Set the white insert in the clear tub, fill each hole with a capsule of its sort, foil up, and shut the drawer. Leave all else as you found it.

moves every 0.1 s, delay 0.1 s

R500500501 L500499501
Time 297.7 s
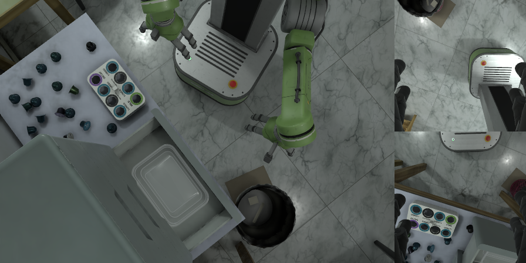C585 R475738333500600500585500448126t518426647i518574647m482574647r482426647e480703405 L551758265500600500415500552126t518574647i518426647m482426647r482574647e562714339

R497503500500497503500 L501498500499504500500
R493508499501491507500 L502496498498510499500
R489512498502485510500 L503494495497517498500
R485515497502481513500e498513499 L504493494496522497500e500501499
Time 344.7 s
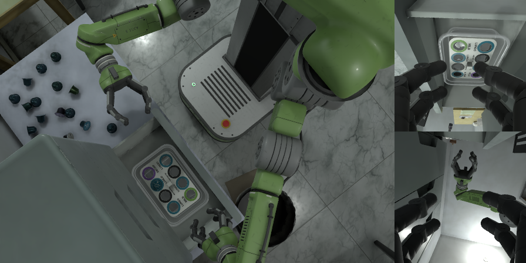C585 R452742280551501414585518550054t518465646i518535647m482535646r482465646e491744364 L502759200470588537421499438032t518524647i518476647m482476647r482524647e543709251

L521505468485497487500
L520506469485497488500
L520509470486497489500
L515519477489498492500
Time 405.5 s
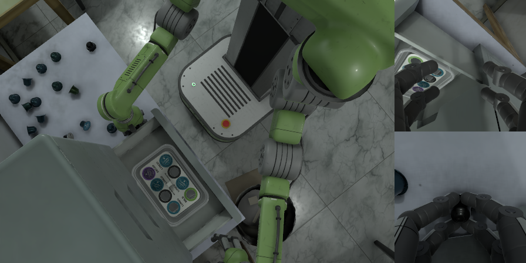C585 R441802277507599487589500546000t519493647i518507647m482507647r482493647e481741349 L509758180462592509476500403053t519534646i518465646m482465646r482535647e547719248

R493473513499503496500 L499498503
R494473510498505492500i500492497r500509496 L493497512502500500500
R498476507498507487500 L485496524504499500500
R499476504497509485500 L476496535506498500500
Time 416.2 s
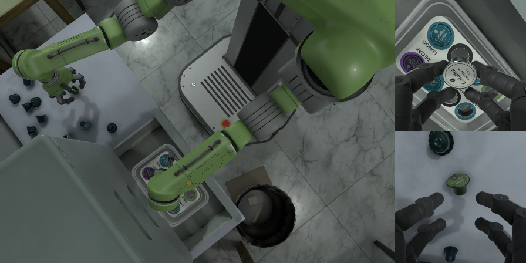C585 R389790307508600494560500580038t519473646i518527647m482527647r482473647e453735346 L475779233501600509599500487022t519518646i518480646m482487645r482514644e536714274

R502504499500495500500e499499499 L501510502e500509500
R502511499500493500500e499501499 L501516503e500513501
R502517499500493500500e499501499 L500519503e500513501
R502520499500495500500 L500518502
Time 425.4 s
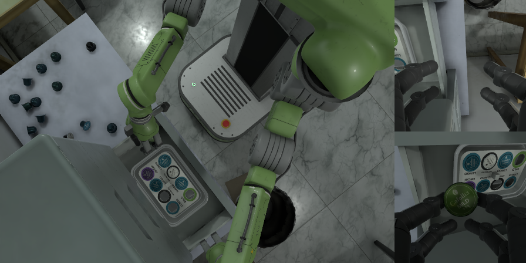C585 R457761259494591459562471427022t519482647i518520647m482513644r482488644e487730352 L509758180492599494553500415054t519535646i518465646m482465647r482535646e541717253

R517499478507517495500
R517499478508517495500
R517499478508516495500
R517498478507516495500
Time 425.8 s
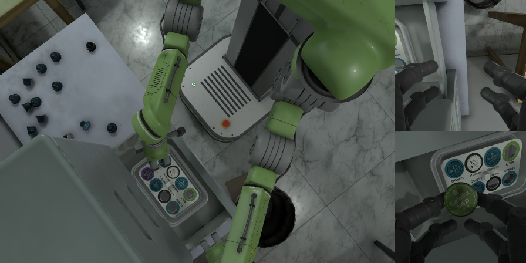C585 R464761249492596473539478411022t519482647i518520647m482513644r482488644e486723338 L509758180492599494553500415054t519535646i518465646m482465647r482535646e541717253

R517499479507516495500
R516499478507517495500
R516498478507517495500
R517499478507516495500
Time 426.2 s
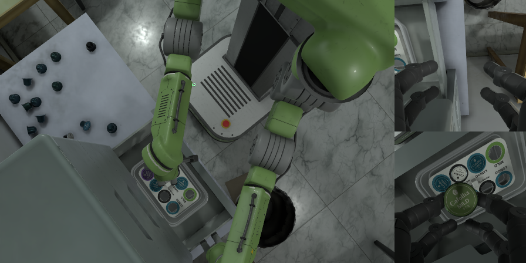C585 R472761239494599487514488402022t519482647i518520647m482513644r482488644e487714323 L509758180492599494553500415054t519535646i518465646m482465647r482535646e541717253

R516502478507515495500
R515509478505512496500
R514519478503509498500
R513530478501505499500
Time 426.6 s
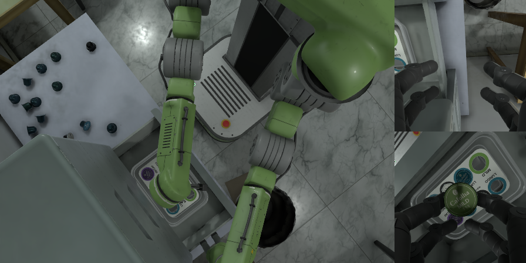C585 R479763229499600499491499400022t519482647i518520647m482513644r482488644e487704307 L509758180492599494553500415054t519535646i518465646m482465647r482535646e541717253

R511537479
R508532484
R505521490
R503510496
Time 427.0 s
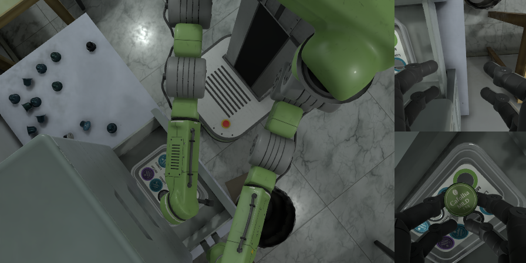C585 R484776221500600502486502401022t519482647i518520647m482513644r482488644e489703296 L509758180492599494553500415054t519535646i518465646m482465647r482535646e541717253

R501503500
hold
hold
hold
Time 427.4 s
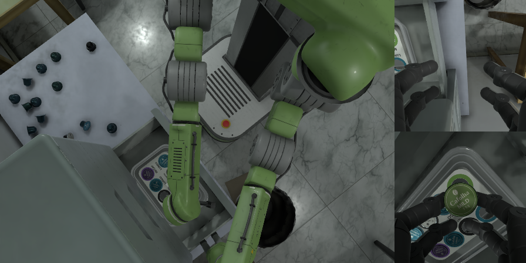C585 R485780219500600500487500401022t519482647i518520647m482513644r482488644e489704295 L509758180492599494553500415054t519535646i518465646m482465647r482535646e541717253

hold
hold
R499499502
hold
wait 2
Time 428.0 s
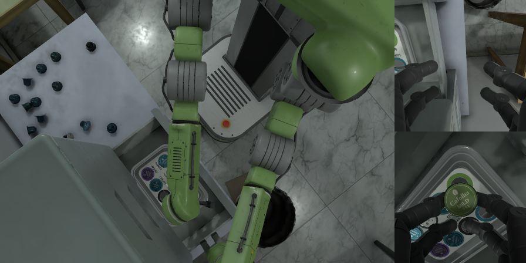C585 R485780219500600500487500401022t519482647i518520647m482513644r482488644e489704295 L509758180492599494553500415054t519535646i518465646m482465647r482535646e541717253

R501504502
R501509503
R502515503
R502519503
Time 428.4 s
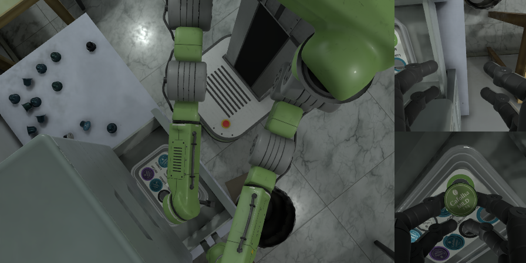C585 R485783219500600500487500401022t519482647i518520647m482513644r482488644e489705295 L509758180492599494553500415054t519535646i518465646m482465647r482535646e541717253

R501517502
R500513501
R501509502
R500505502t500504499i500493498
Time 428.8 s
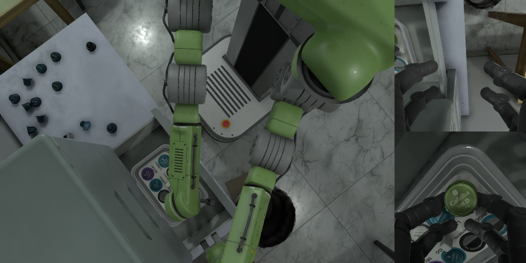C585 R485790219500600500487500401022t519482647i518520647m482513644r482488644e489707294 L509758180492599494553500415054t519535646i518465646m482465647r482535646e541717253

R500502502t500501500i500498500
Rt500499500i500501500m500501500r500499500
Rt500499500i500501500m500502500r500498500
Rt500498499i500502499m500503500r500497500
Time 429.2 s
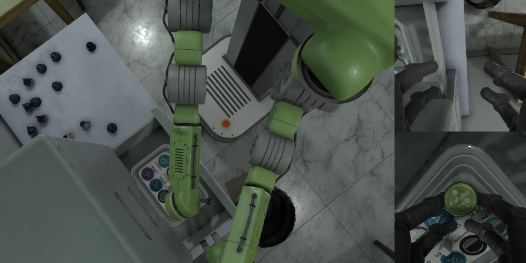C585 R485791219500600500487500401025t519480647i518521647m482513644r482488644e489707294 L509758180492599494553500415054t519535646i518465646m482465647r482535646e541717253

Rt500498499i500502499m500503500r500497500
Rt500495500i500505500m500507501r500492501
Rt500492500i500508500m500511501r500488501
Ri500505500m500511501r500489501
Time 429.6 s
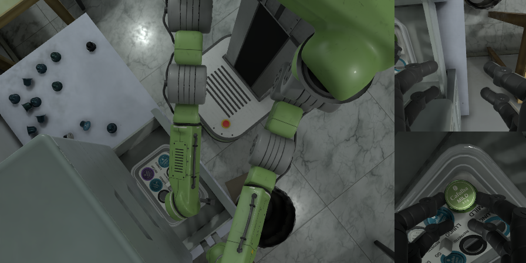C585 R485791219500600500487500401032t519476647i518525647m482518645r482482645e489707294 L509758180492599494553500415054t519535646i518465646m482465647r482535646e541717253

Ri500503500m500508501r500492501
Rm500504501
Rm500502501
R500498502
R500493502
